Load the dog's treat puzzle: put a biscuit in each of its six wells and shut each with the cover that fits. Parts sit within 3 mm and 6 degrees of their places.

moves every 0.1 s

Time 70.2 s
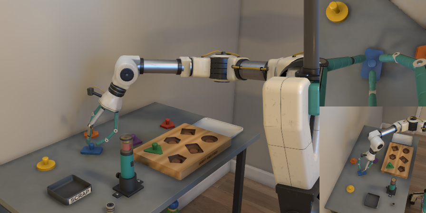C521 R442653549454589498539523589032t500478699i519511699m481511699e563590573

R501515498
R500509499
hold
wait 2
Rt500501500i498499500m502499500
Rt500504500i496498500m504498500
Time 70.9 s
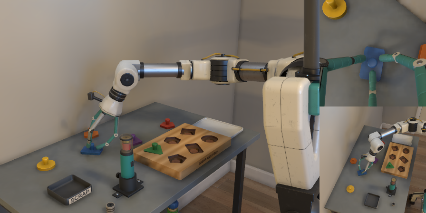C521 R442657550454589498539523589031t500478699i519510699m481511699e563593572

Ri496498500
Rt500504500i496498500m504498500
Rt500504500i496498500m504498500
Ri496498500m504498500
Rt500499500i499500500m504498500
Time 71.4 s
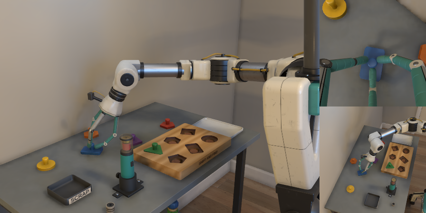C521 R442657549454589498539523589019t500484699i513508700m487508699e563593572

Rt500501500i499499500m501499500
Rt500505499i493496498m505497498
Rt500509497i488493495m511494495
R501497498t500507498i490494496m510495496
R502486498500502500500m509495497
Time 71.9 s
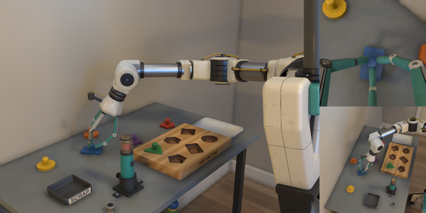C521 R442657549454589498539523589016t500484699i512507699m489507699e563592572

R506473497500505500500
R518462496500510500500
R534459493500515500500t500507498
R549466492500519500500
R559475490500521499500
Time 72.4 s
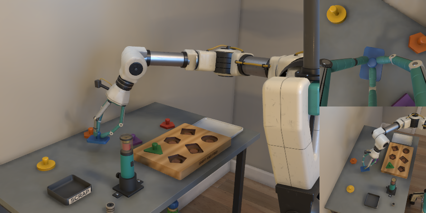C521 R452643549453588505552523582016t500484699i512507699m489507699e569585577

R564486489499522499500t500509498i489493496m511494496
R565493489499523499500t500510497i487492495m512494495
R564497489500523499500m513493495
R563498490500523499500
R562499489500524498500i486492494
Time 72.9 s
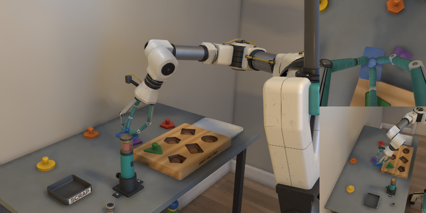C521 R479640546457588519576524561015t500485699i512507699m489507699e582581584

R562500489500524498500
R561500489500524498500
R562500490500524499500e515497505
R563499490500524499500e513497504
R564499490500523499500e513496504
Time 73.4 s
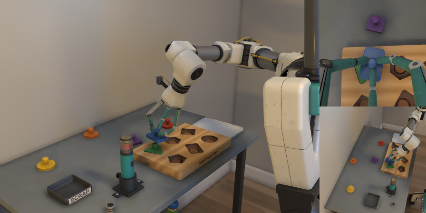C521 R505640543466588532592524531015t500485699i512508699m489507699e589580586

R565499490500522498500e513486504
R563501490500521498500e511473503
R557505491500519498500e510467503
R548510492500516499500e508477501
R533515494500511499500
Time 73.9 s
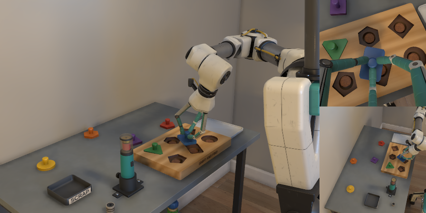C521 R531641540476588541597524504015t500485699i512508699m489507699e593571587

R518516496500508499500
R508513497i487491495m513494496
hold
hold
R500499499500500499500
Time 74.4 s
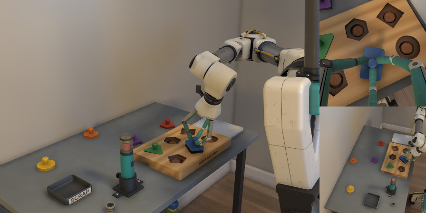C521 R536646540480588542597524497015t500485699i512507699m489507699e592573587

hold
hold
hold
R500500498
R499502498500501500500
R499504498
